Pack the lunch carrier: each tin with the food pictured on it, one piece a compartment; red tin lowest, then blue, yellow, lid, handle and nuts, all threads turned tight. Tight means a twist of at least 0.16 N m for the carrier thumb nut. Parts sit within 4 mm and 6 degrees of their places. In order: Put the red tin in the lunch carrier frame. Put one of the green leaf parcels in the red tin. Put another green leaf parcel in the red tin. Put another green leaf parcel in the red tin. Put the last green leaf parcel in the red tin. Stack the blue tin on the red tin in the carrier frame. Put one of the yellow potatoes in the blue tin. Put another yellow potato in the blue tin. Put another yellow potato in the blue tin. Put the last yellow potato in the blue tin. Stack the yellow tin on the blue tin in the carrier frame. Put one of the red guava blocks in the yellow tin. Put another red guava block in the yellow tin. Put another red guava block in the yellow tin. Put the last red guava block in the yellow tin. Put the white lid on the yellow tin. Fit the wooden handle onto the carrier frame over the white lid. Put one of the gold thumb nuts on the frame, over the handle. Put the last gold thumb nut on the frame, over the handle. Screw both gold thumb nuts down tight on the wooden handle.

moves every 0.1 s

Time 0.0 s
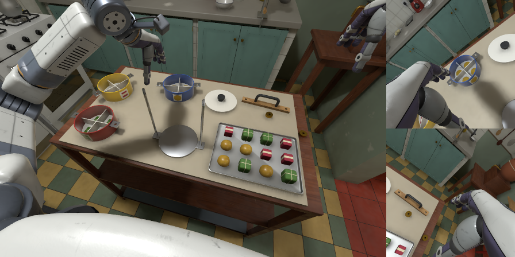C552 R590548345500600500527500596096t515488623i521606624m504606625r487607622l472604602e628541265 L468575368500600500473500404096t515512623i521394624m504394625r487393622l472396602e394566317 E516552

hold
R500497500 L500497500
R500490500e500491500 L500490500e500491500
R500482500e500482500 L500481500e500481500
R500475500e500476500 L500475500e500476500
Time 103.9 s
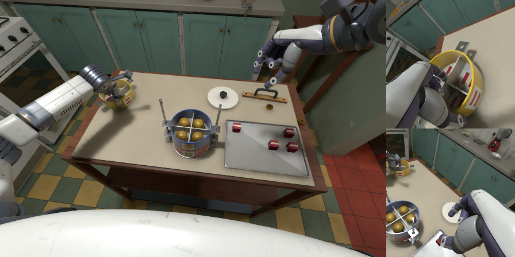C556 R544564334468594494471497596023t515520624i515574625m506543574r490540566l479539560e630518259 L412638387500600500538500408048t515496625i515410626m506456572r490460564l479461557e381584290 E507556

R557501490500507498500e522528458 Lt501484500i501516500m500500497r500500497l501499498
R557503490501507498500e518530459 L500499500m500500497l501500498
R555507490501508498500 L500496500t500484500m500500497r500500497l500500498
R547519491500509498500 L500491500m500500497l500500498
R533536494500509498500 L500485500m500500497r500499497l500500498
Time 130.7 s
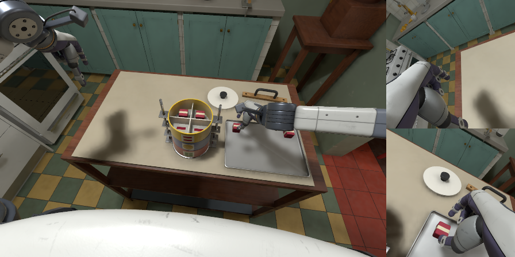C556 R544630349477597507512496599025t515519625i515575626m506543574r490540566l479539559e622555285 L416578357500600500529500404059t515504624i515403626m506456574r490460566l478461560e367561280 E507556

R500504500
R499511500
R500517500
R500519500
R500514500
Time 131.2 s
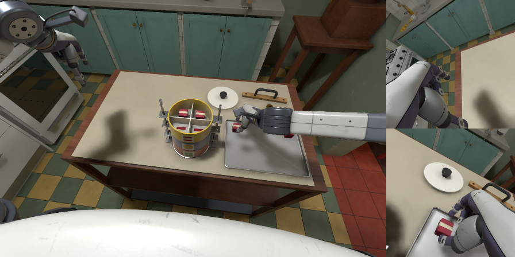C556 R544636349477597507512496599025t515519625i515575626m506543574r490540566l479539559e621559285 L416578357500600500529500404059t515504624i515403626m506456574r490460566l478461560e367561280 E507556

R500507500
hold
hold
Rt500507500i500494500
hold
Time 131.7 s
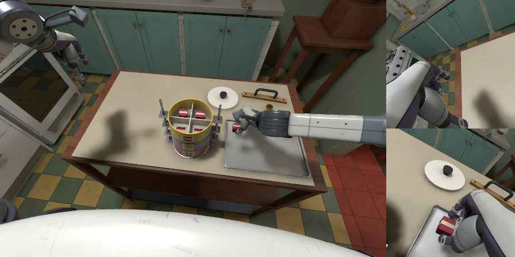C556 R544638349477597507512496599021t515522625i515572626m506543574r490540566l479539559e620560286 L416578357500600500529500404059t515504624i515403626m506456574r490460566l478461560e367561280 E507556

Rt500507500i500493500
Rt500506499i500493499
Rt500506499i500493499
Rt500504499i500495499m500500499
Rt500508498i501491498m500500497r500501498l500500498
Rt501510498i502490498r500500497
R500498500m500500497l501500497
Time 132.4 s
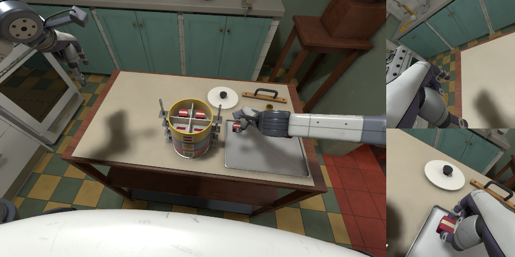C556 R544638349477597507512496599014t515526625i515567626m506543572r490541564l479539558e620560286 L416578357500600500529500404059t515504624i515403626m506456574r490460566l478461560e367561280 E507556

R500496500t501510498m500500497r500500497
R500490500m500500497r500500497l501501498
R500483500m500500497l500500498e502487500
R500479500m500500497r500500497l500500498
R500479500
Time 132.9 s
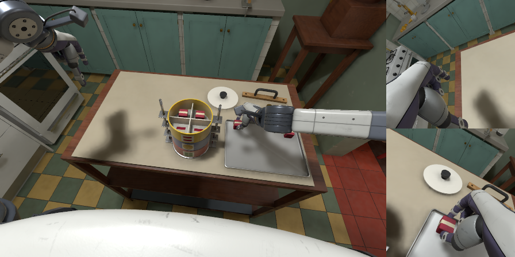C556 R544632349477597507512495599014t515527625i516567626m507544568r490540560l479539555e621556285 L416578357500600500529500404059t515504624i515403626m506456574r490460566l478461560e367561280 E507556

R500485500m500500497r500501497l500501498
hold
R500498500
Rm500501498r500501498l500501498
hold
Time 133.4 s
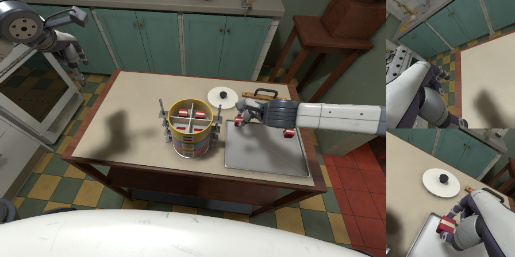C556 R544628349477597507512496599014t515527625i516567626m507544564r490541557l479541552e622553285 L416578357500600500529500404059t515504624i515403626m506456574r490460566l478461560e367561280 E507556

R499499499
R497490499m500501499r499501499
R494477498
R488462496e499480504
R482453493500501500500e495474506
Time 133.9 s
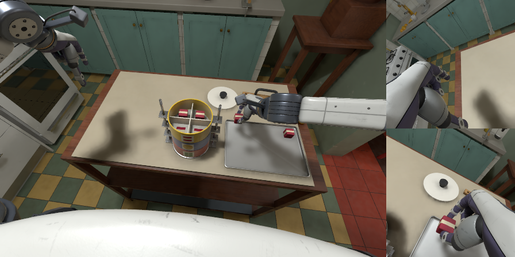C556 R542622349477597507512496599015t515527625i516567626m507545563r490542556l478541551e622550285 L416578357500600500529500404059t515504624i515403626m506456574r490460566l478461560e367561279 E507556

R479447493e492470508
R479447492e491469507
R479445493
R478445492
R476448491
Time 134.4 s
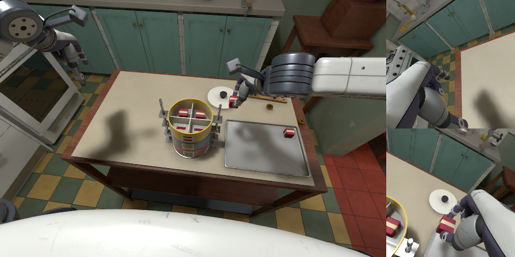C556 R531592344477597508513495599015t515527625i516567626m507545563r490542556l478541551e617534288 L416578357500600500529500404059t515504624i515403626m506456574r490460566l478461560e367561280 E507556

R472451489e481469510
R468464488e477471513
R464478487
R462494486t502510497r500501500l500501500
R460504486
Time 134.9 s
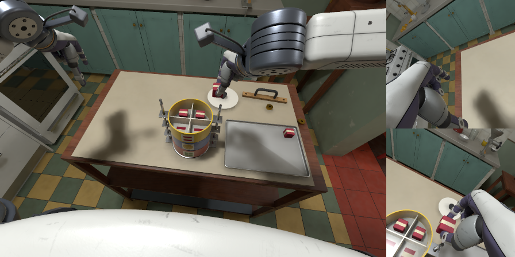C556 R514576338477597507513495599015t515527625i516567626m507545563r490542556l478541551e605522296 L416578357500600500529500404059t515504624i515403626m506456574r490460566l478461560e367561280 E507556

R457516485
R455525483e453504528
R455532483e450509527
R459535485e453515524
R473536490e466519517
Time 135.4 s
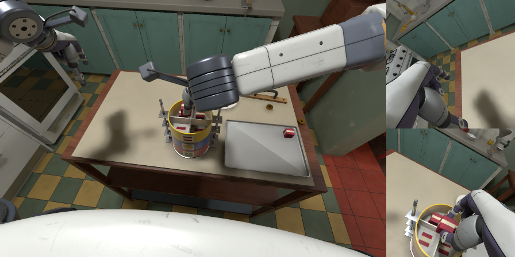C556 R493589330477597507513496599014t516527624i516567626m507545563r490543556l478542551e582526309 L416578357500600500529500404059t515504624i515403626m506456574r490460566l478461560e367561280 E507556

R487536495500501501500e479520511
R497529498
R500519499t500507499i500492498
R500509500t500502500i500497500
Rt500499500i500501500
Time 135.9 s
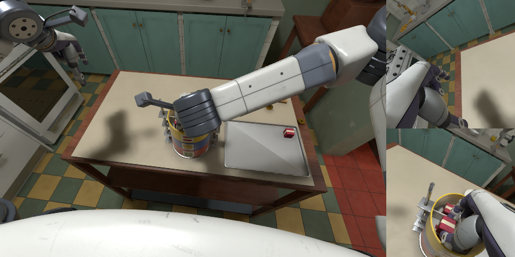C556 R489601328476597507513496599015t516526624i515567626m507545563r490543556l478542551e576533313 L416578357500600500529500404059t515504624i515403626m506456574r490460566l478461560e367561280 E507556

Rt500497500i501504500
Rt500497500
Ri500503500
Rm500499504r500498503l501498502
Rm500498507r500497504l500499502
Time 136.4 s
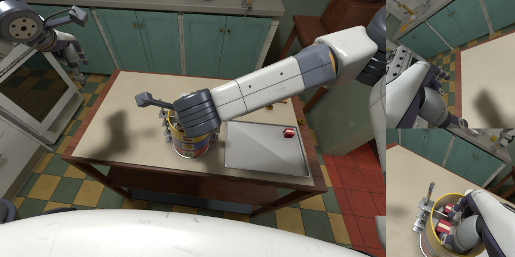C556 R489601328476597507513496599020t516523625i516571626m507545563r490543556l478542551e576533313 L416578357500600500529500404059t515504624i515403626m506456574r490460566l478461560e367561280 E507556

Rm500498507r500500505l500499504
Ri500499500m500499507r500500503l500499503
Ri500499499r500500502l501498504
Rt499500500m500501503r500500502l501498503
Rm500501502r500500502l501499504
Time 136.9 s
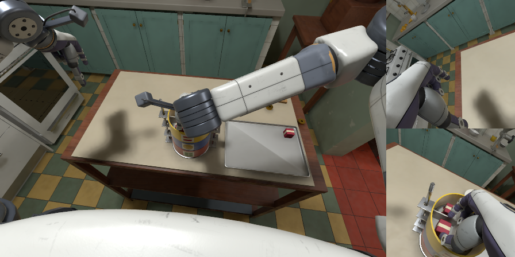C556 R489601328476597507513496599019t516523625i516571625m507543573r490541562l478539557e576533313 L416578357500600500529500404059t515504624i515403626m506456574r490460566l478461560e367561280 E507556

Rr500500502l501500502
R501495499r500500502
R502486498500500499500r500500502l500500501
R511482491500500498500t500499500
R525487480499500496500r500499501e517484491
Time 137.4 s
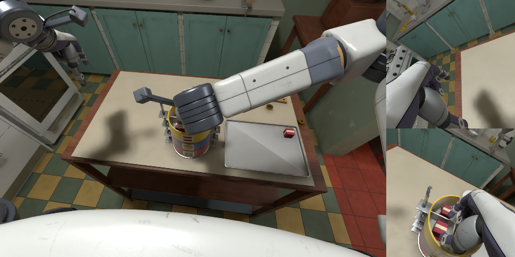C556 R491597327477597507513496599020t515523625i516571625m507544574r490541565l479539559e578530312 L416578357500600500529500404059t515504624i515403626m506456574r490460566l478461560e367561279 E507556

R539495472499500494500i499501500r500499501e525486488
R546498471499500493500e530488486
R544500477499500493500e532492486
R539501486499500494500e529494485
R536505495499500494500t500499500e530497484
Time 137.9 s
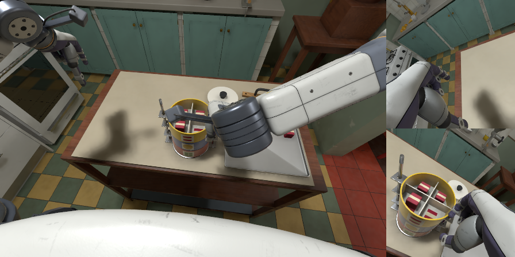C556 R511596315487599506513495599021t515522625i515572625m507544574r490540566l478539560e592525305 L416578357500600500529500404059t515504624i515403626m506456574r490460566l478461560e367561280 E507556

R539511504499500494500e533501481
R541519511498500493500i500501500e534508481
R541526519499500493500e531514483
R541530522499500493500e527516484
R541529523499500493500e525514483
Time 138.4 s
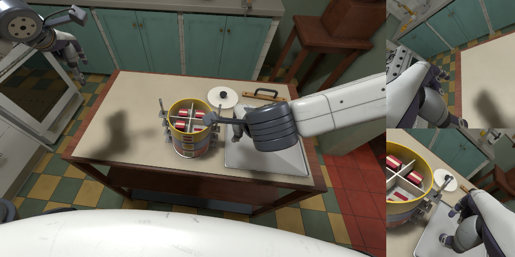C556 R532606322499600504512496599022t515521625i515573625m507544574r490540566l478539560e608529296 L416578357500600500529500404059t515504624i515403626m506456574r490460566l478461560e367561280 E507556

R544525521499500492500t500499500i500501500e525511480
R546521519499500492500e525508478
R548517517500500493500
R550515516500500493500e528514471
R551515515499500493500t500499500e527519469
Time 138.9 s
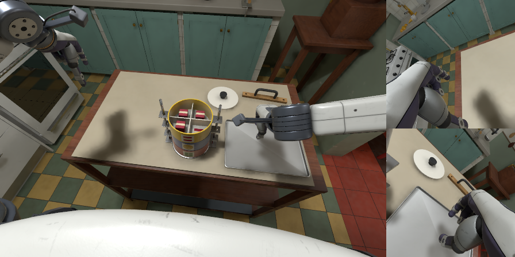C556 R556617331512599503512496599023t515521624i515574625m507544574r490540566l478539560e621535284 L416578357500600500529500404059t515504624i515403626m506456574r490460566l478461560e367561280 E507556

R551514515499500493500e524522469
R551514516500501493500i500501500
R551514516500501493500e517514474
R550514516500500493500t500499500e514515476
R549514515499500493500e511512480
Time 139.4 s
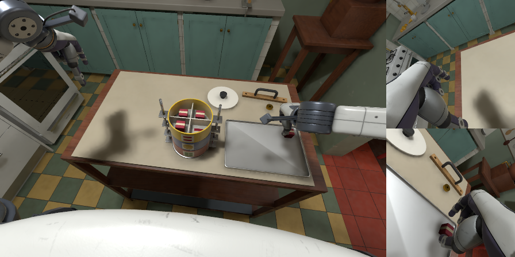C556 R583624339524597501512496599025t514520624i515574625m507544574r490540566l478539560e631544270 L416578357500600500529500404059t515504624i515403626m506456574r490460566l478461560e367561280 E507556

R541515512500500494500e507506487
R527516508500500496500
R512514504
R504507502t501500500
hold
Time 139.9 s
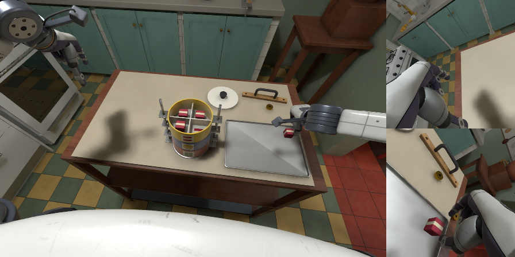C556 R595630343529596501511496599025t515519624i515574625m507544574r490540566l478539560e633546267 L416578357500600500529500404059t515504624i515403626m506456574r490460566l478461560e367561280 E507556

hold
hold
R499508500
R499515500500501500500
R500519499
R500517500
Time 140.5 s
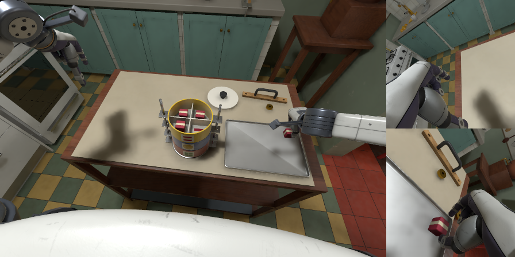C556 R595635343529596500512496599025t515519624i515574625m507544574r490540566l478539560e632549269 L416578357500600500529500404059t515504624i515403626m506456574r490460566l478461560e367561280 E507556

R500511500
R500504500
hold
Rt500505500i500496500
hold
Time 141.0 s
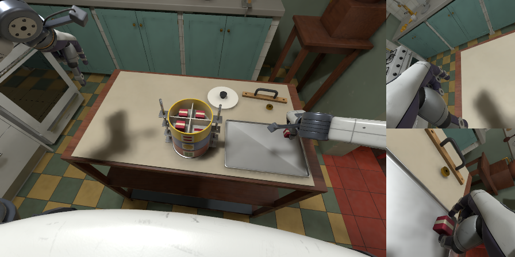C556 R595638343529596500512496599024t515520624i515574625m507544574r490540566l478539560e632550270 L416578357500600500529500404059t515504624i515403626m506456574r490460566l478461560e367561280 E507556

Rt500505500i500496500
Rt500504500i500496500
Rt500504500i500496500
Rt500504500i500496500
Rt500501500i500499500
Rt500504499i501495499m500500499r500500499l500501499
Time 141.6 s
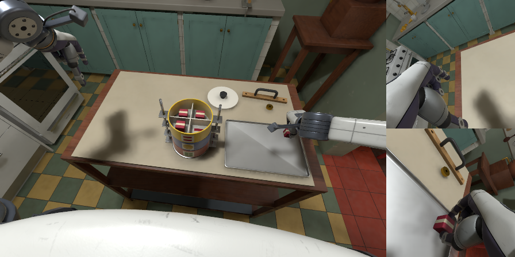C556 R595638343529596500512496599015t515526625i515569626m507544574r490540566l478539560e632550269 L416578357500600500529500404059t515504624i515403626m506456574r490460566l478461560e367561280 E507556

Rt500508498i501491498m500500497r500500497l501500497
Ri501492498l501501497
Rt500509498i501491498m500500497r500500497
R500497500m500500497r500500497l501501497
R500493500m500500497
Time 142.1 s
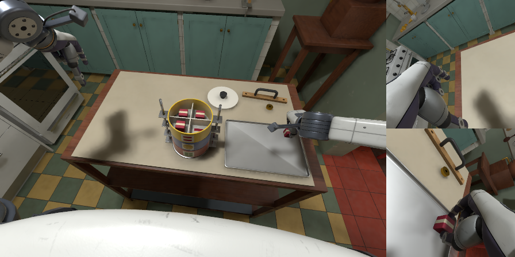C556 R595637343529596500512496599014t515527624i515567625m507544570r490540562l479540555e632550269 L416578357500600500529500404059t515504624i515403626m506456574r490460566l478461560e367561280 E507556

R500486500t501509498m500500497r500500497
R500481500m500500497r500501497l500500498
R500478500
R500481500m500500497r500501497l500500498
R500489500
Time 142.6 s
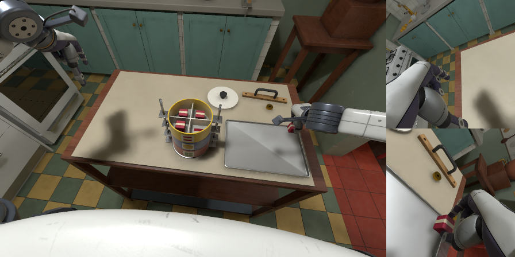C556 R595628343529596501512496599014t515527624i515567625m507544565r490541558l479540552e633547266 L416578357500600500529500404059t515504624i515403626m506456574r490460566l478461560e367561280 E507556

Rm500500497r500501498l500501498
hold
R500500500
Rm500501499r499502499l500501500
R496496499
R490489496
R479483492
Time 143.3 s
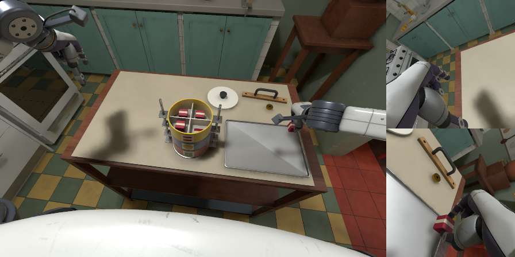C556 R593626342529596500512496599014t515527624i515567625m507545562r490543556l478542551e633546266 L416578357500600500529500404059t515504624i515403626m506456574r490460566l478461560e367561280 E507556

R465479488
R455477484e488492522
R451477483e484490528
R451477483e481489531
R451477483e477488534
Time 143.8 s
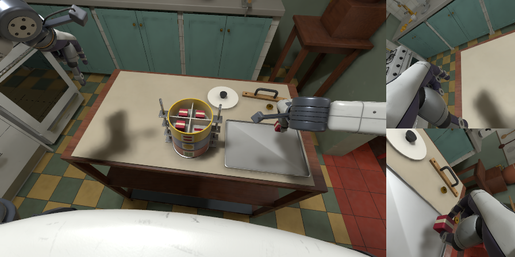C556 R572614335529596501512495599014t515527624i515567625m507545562r490543556l478542551e628542277 L416578357500600500529500404059t515504624i515403626m506456574r490460566l478461560e367561280 E507556

R451477482e473488536
R452477482e470488536
R451477482e464488537
R451477483e458487537
R451477483e455484535
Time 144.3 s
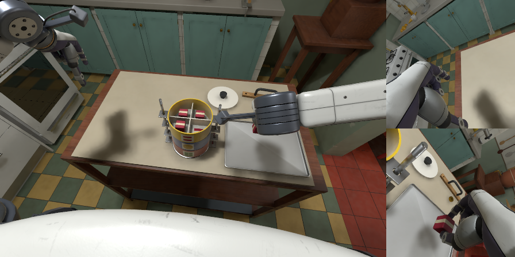C556 R547603325529596501512495599014t515527624i515567625m507545562r490543556l478542551e611536295 L416578357500600500529500404059t515504624i515403626m506456574r490460566l478461560e367561280 E507556

R451476483e448470531
R450477483e441457525
R449479485e435449517
R451484490499501500500e440464512
R455490496e450484511
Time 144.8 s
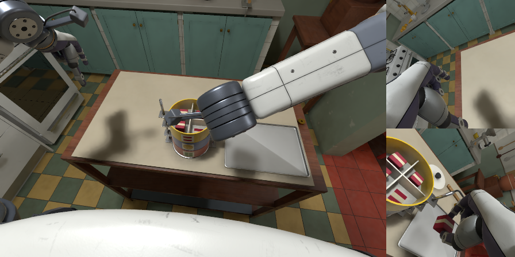C556 R522592318530595501512495599014t515527624i515567625m507545562r490543556l478542551e582517307 L416578357500600500529500404059t515504624i515403626m506456574r490460566l478461560e367561280 E507556

R459495502e457498510
R461499509
R466501516
R474502522
R484509521501500500500
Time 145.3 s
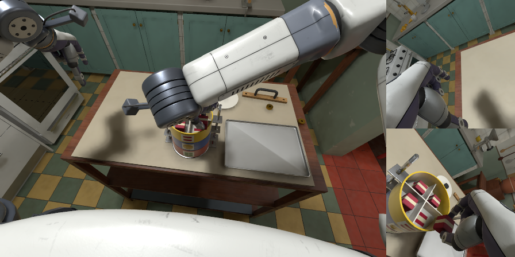C556 R505591321530596499513497599014t515527624i515567625m507545562r490543556l478542551e564518311 L416578357500600500529500404059t515504624i515403626m506456574r490460566l478461560e367561280 E507556

R493522515
R498527507
R500523502
R499513500t501505499i500496499
R499506499t501500500i500499500
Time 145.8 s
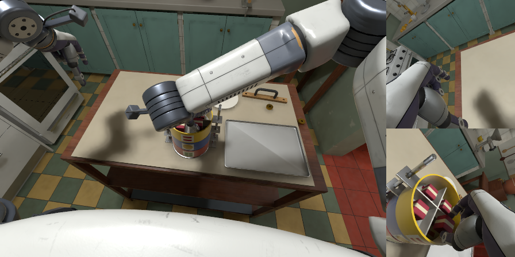C556 R502601327530595500513496599015t515527624i515568625m507545562r490543556l478542551e560524313 L416578357500600500529500404059t515504624i515403626m506456574r490460566l478461560e367561280 E507556

R500501500t500498500i500502500
Rt499497500i500503500
hold
Rt499498500m500500501
Rt500498500m500499505r500499502l500500503
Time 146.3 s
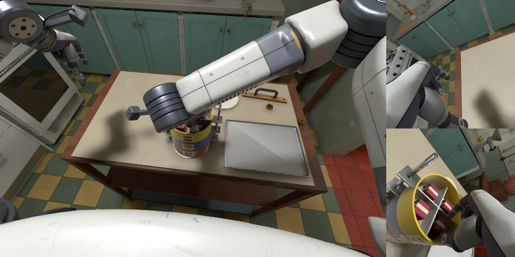C556 R502602327530596500513496599019t515524625i515571625m507545563r490543556l478542551e560525313 L416578357500600500529500404059t515504624i515403626m506456574r490460566l478461560e367561280 E507556

Rt500499500m500499506r500498506l501498505
Rm500500506r500498504l500499503
Rm499500506r500498506l501498505
Rm499500505r500499505
R500499500m500499504
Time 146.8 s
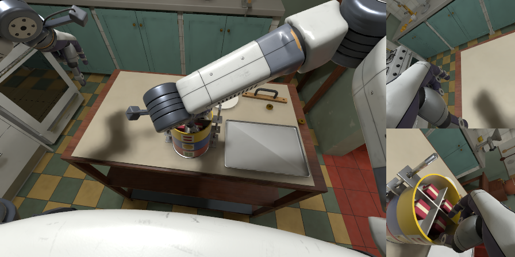C556 R502602327530596500513496599020t515523625i515571625m506544572r490540563l478539558e560525313 L416578357500600500529500404059t515504624i515403626m506456574r490460566l478461560e367561280 E507556

R499492500m500500502l500500502e501492498
R499485500499500501500t500501500i500499500r500500501e503489496
R495486501498500504500t500505499i500496499
R493492501496500506500t500505500i500496500m500500501r500500501
R491498502495500507500i500496500
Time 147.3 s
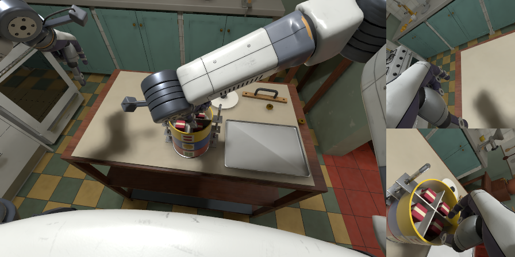C556 R500597327525597498513499599015t515526624i515569625m506544574r490540566l478539559e562522312 L416578357500600500529500404059t515504624i515403626m506456574r490460566l478461560e367561280 E507556

R490502502495500508500t500503500i500497500
R489504502495500508500t500503500i500496500
R489505502495500508500t500504500i500496500
R490505502495500508500t500504500i500496500
R490505502495501508500t500504500i500496500
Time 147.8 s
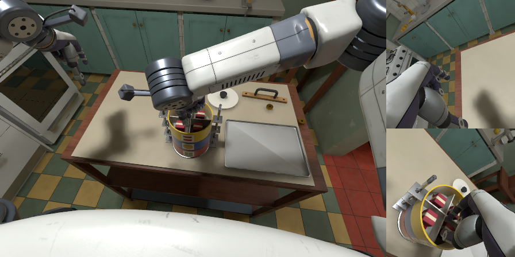C556 R494598327512599489512510599008t515531624i515564625m506543574r490540566l478539560e566527313 L416578357500600500529500404059t515504624i515403626m506456574r490460566l478461560e367561280 E507556

R490504502495501508500t500504500i500496500
R490504501495501508500t500504500i500496500
R491504501496501507500t500504500i501496500
R492504501496501507500t500504500i501496500
R494506501t500504500i501496500
